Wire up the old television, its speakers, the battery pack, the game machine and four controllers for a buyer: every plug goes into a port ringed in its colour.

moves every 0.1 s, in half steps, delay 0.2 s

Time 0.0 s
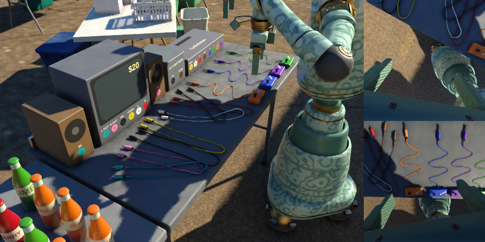C536 R542614602500600500532500595110e592562655 L555625496499600500530500595110e592597440

hold
R500504500 L500504500
R500518500e497512501 L500518500e497520501
R499536502e494526504 L499534502e493542501
R499552502e490540506 L499550502e492556503
R497558501e489544508 L496558503e497554501
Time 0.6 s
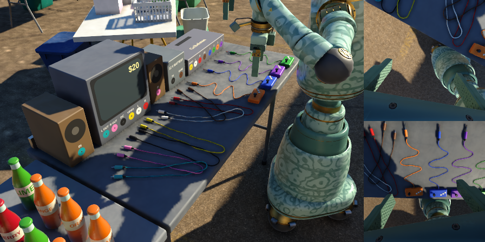C536 R542620602500600500532500595110e592565655 L555631496499600500530500595110e592601440

R500556500e488544510 L499556502501500498500e500548500
R503544499498500499500e489540508 L502546501e500538500
R502536501e489536508 L502538501500502500500e500534500
R502534501500500500500e490534506 L502536501e500532500
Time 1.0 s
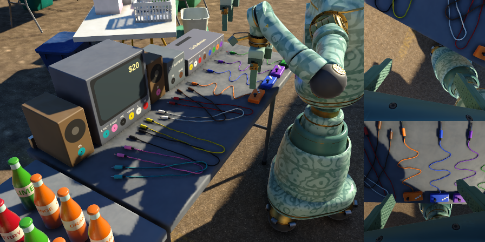C536 R542630602501600500532500595110e589574657 L555641496500600500530500595110e592611440

R502532501e492530507 L502532501e501532498
R504526500e493526505 L504528502e501530498
Re496516503 L504514500e498526499
R504500497 L503502499502500501500e498514499
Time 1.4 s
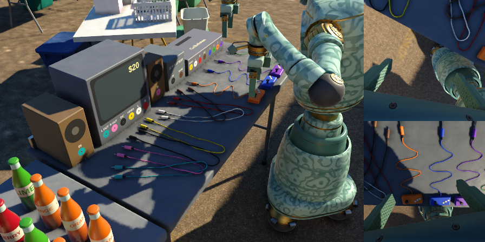C536 R542636602500600500532500595110e588580659 L555648496500600500531500595110e592618440

Le501504498
R503498499 L502500501500500500500
hold
hold
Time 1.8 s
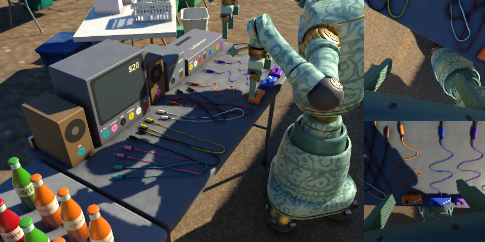C536 R542636602500600499532500595110e588581659 L555648496499600500531500595110e592620440

L500500500
L499500502
L500500504500502500500
L498502508502504501500
L497502512502504501500
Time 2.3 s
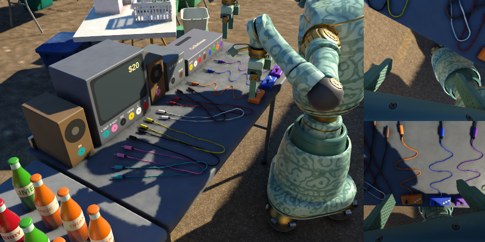C536 R542636602501600500532500595110e588581659 L555648497500600500531500595110e591619440

L496502513502506501500
L495502515502506501500
L496504518502508501500e484500505
Re499504502 L495504520501508503500e481500506
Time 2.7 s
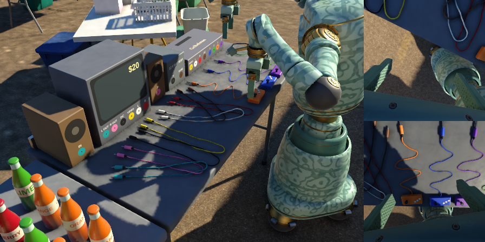C536 R542636602501600499532500595110e588581659 L554649499499600501534499594110e589618441

L492502521501508503500e481494506
L492500521500508504500e484484505
L493502519498510504500e483486507
L493502519498510504500e483486507
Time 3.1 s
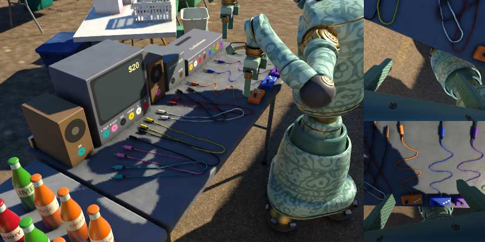C536 R542636602501600499532500595110e587581659 L552649504497600502540499592110e585617442

L490502515497508505500e485486508
R500500500 L489500513496508507500e486486506
L491500509496508507500e488488507
L489500504495506506500e488490505
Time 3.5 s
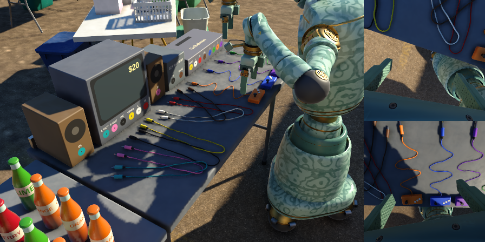C536 R542636602501600500532500595110e588581659 L550650507494600500546503589110e582614444

L489500499495504506500e494494504
L489498495496502509500e499498502
L489498490496500509500e504502497
L487498485496498509500e508506497
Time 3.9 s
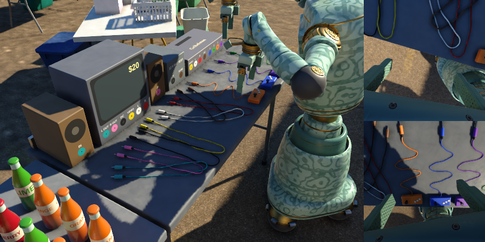C536 R542637602501600500532500595110e587581659 L548650507489599496549509587110e580613445

L488500479497496510500e512514495
L490500475497494510500e520518492
L491500473500494509500e523522489
L492498471500494509500
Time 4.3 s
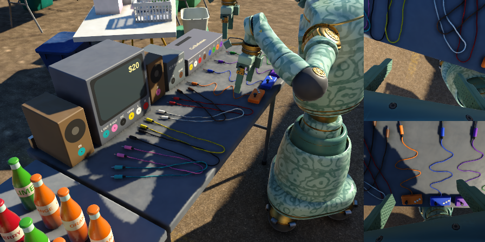C536 R542637602501600499532500595110e587581659 L546650503483598494546514588110e583615443

L492500471502492510500
L494504471505492509500
L498506472507492508500
L499508475507492508500
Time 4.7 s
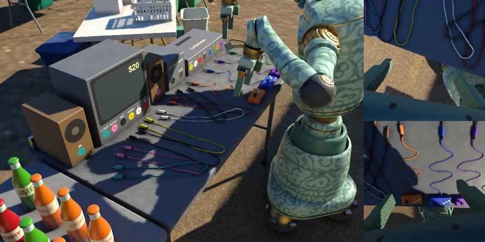C536 R542637602501600499532500595110e587581659 L544650498477597494541515590110e590620441

L498508477507492508500
L499510479510492507500
L499510484510492507500
L500512487510494507500
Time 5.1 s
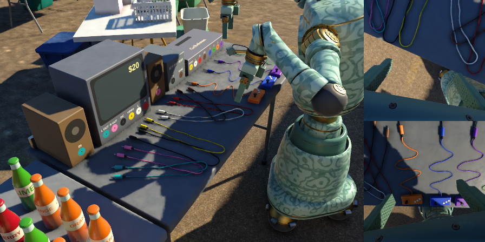C536 R542637602501600499532500595110e587581659 L543652493472596498535512593110e598626439

L500512491510496507500
L501512494511496505500
L500510496511496505500
L499510497509496504500
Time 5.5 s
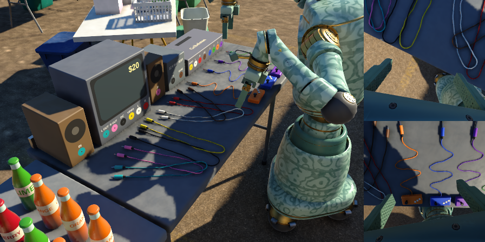C536 R542637602501600499532500595110e587581659 L543655490468595504531506595110e605632439

L500508500507498504500
L499506502507500504500
L501504503505500503500
L500502500
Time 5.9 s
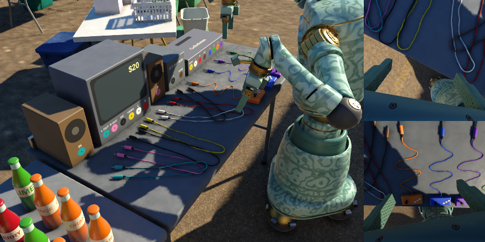C536 R542637602501600499532500595110e587581659 L543657490465593510529500596110e609637440

L500500500502500501500
hold
L502500501
hold
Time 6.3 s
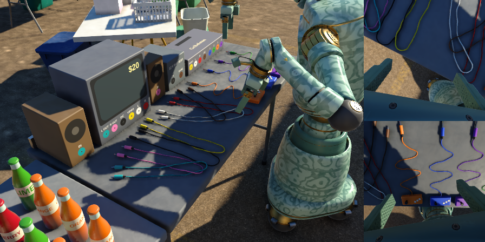C536 R542637602501600499532500595110e587581659 L543657490464593512529499596110e610638440

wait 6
L499498502
L497496505
L498496508
L499498506
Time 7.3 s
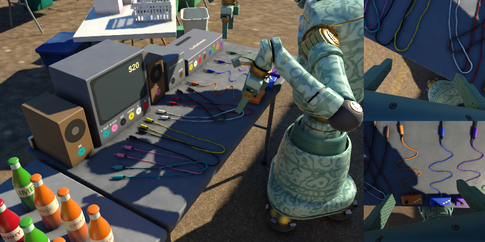C536 R542637602501600499532500595110e587581659 L543657491464593512529499596110e609638440

hold
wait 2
B499500495
B498498482
B495497463
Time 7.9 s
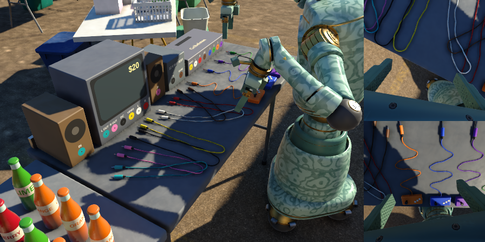C536 R542637602501600499532500595110e588581659 L542657491464593512529499596110e608637440

B493495447
B491495439
B492494438
B493495445
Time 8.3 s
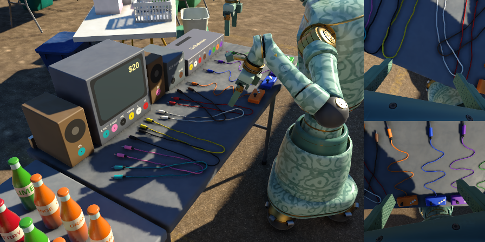C536 R550637616501600500542500591110e604581668 L537657506466593516540499592110e595637448

R501500498502500501500 B495496459
B497498478
hold
R499498497
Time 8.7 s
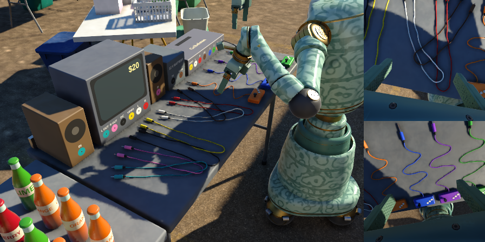C536 R562637632500600500555500583110e620581674 L533657525468593520553499585110e583637457

hold
hold
hold
hold
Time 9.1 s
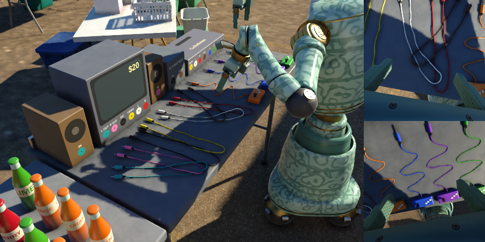C536 R562637631500600500555500584110e620581674 L533657524468593520553499585110e583637457

R501510512501500503495 L477504520500500500494
R503524526502498505486 L452508543500500500486
R504538542504498506500 L431512564
R506546552505498509492 L421516575499502502492
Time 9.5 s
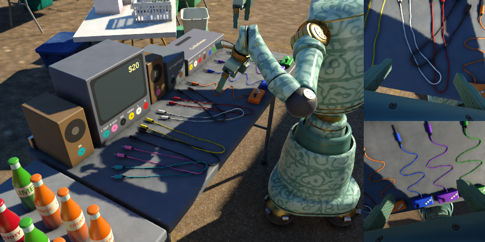C536 R562639634498600501555500584096e621582676 L528658528469593521553499585096e578634459

R508548555506498510500 L420516581
R508550555508498511491 L425518586501502503490
R506550556508498511500 L440522595502502501500
R506550556505498512491 L460526605502502501491
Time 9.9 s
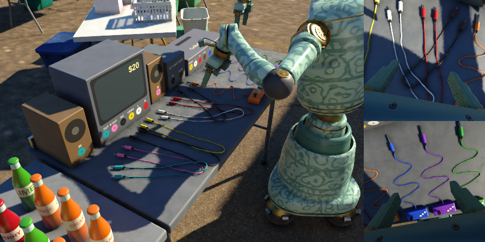C536 R563649645492600505553500585079e626587684 L512662544469593520553500585078e559617468

R508550557505498512500 L486530611e426434595
R508550557506498510491 L507532613502500501492e434456599
R506550556506498510500 L526532611e443464603
R507550555505498512491 L538532610502502501492e450472607
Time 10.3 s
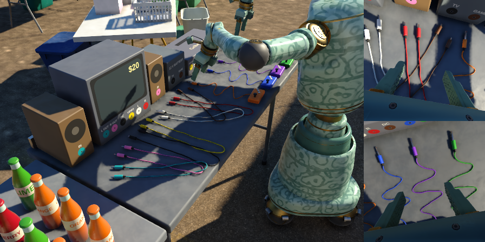C536 R564658655485598509552500585061e631593692 L507667563469593520554500584061e543603487

R508552555505498512500 L543532608500502500500e456480612
R506550556506498510491 L543532608501500498491e463488616
R506550556508498511500e516520512 L543532608e473494618
R507548555508498511492e531530522 L543534608503500499492e479500621
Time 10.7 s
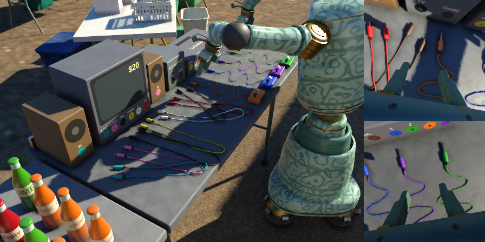C536 R566671668477596513550501586043e638599698 L514674588468593520554501584044e534598510

R508544553505496512500e533536523 L546530607e488506619
R508548551505498509497 L545534604500502500496e486554600
R503532539505498509500 L530522579e487578558
R505522522 L515510534503500499500e491558518
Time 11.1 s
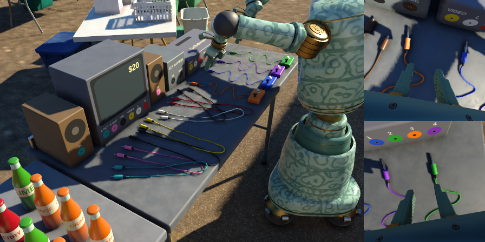C536 R567681679470594517549500587032e644605702 L522681610468593520554501584032e531601534

R503508508
R501502503502500501500 L503498499
L502500501
hold
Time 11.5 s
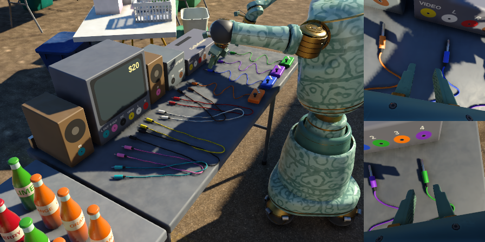C536 R567684683467593518548500588032e646608703 L524682614468593520554500584032e530609536

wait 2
L501500498
L501500494
R501496498 L503500490
L502498492
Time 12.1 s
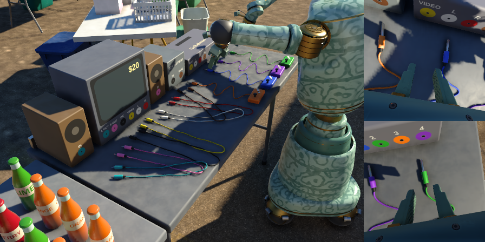C536 R567684683467593518548500588032e646608703 L524683614468593521554500584032e530609536

hold
L501500498
hold
hold
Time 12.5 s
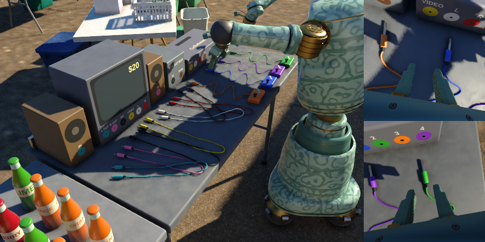C536 R567684682467593518548500588032e646607703 L524683613468593521554500584032e530609535

L501498498
L497496496499500502500
L491494491498500504500
L483492485496502505500
L475488479494502508500e503478490
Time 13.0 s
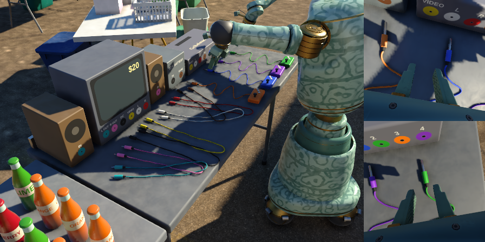C536 R567684682467593518548500588032e646607703 L524682612468592520554501584032e530608535

L467482473493502510500e504470487
L460476467491500513500e505466485
L454472457488500514500e507464481
L449468450486500515500e509460478
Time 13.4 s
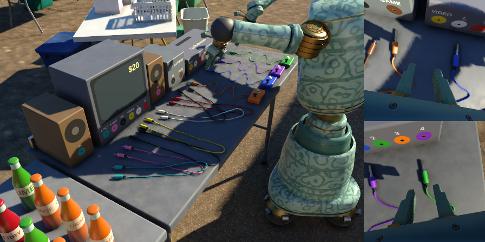C536 R567684682467593518548500588032e646607703 L518679608463591517555507583032e531603532

L442460441485500517500e512452475
L440456432484500519500e517448470
L437450424482498518500e519448465
L435444415482496518500e524446460
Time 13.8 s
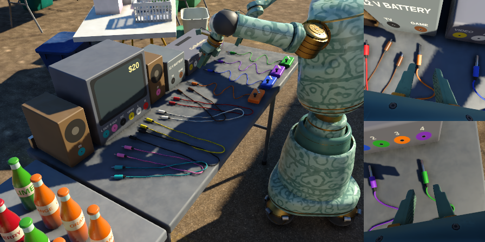C536 R567684682467593518548500588032e646608703 L507673597453588508554521582032e533594526

L435438406480494517500e528446456
L437432396480494517500e535444452
L442430387480492514500e539446448
L448426379480490514500e543450443
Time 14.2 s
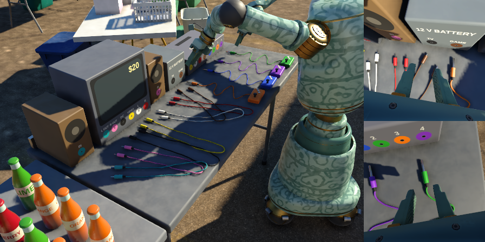C536 R567684682467593518548500588032e646608703 L494661579443582496548538579032e539583516

L456428372481486511500e547456441
L466432365484484510500e552462434
L477436360486484506500e556468432
L488444356489482504500e558478428
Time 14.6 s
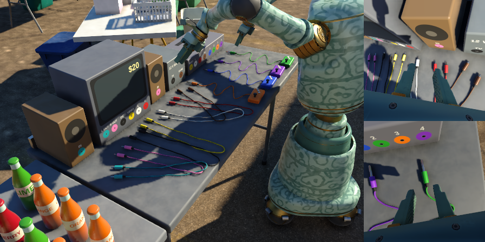C536 R567684682467593518548500588032e646608703 L484647554437576482539551577032e548574503

L498454359495480502500e559486429
L508466361498478499500e559498429
L518480368504476497500e558508428
L524496378509476495500e555520429
